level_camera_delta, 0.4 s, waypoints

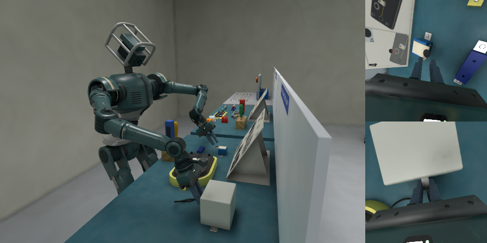R 47 471 699, 38 91 -16, -36 -1 -93, 17. L 177 457 1254, 53 82 -20, -77 57 29, 19. Base. Camera 524, -1 25 97, 100 4 0

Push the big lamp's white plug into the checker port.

R500499500499500499517 L500500500499500500500 B500500500
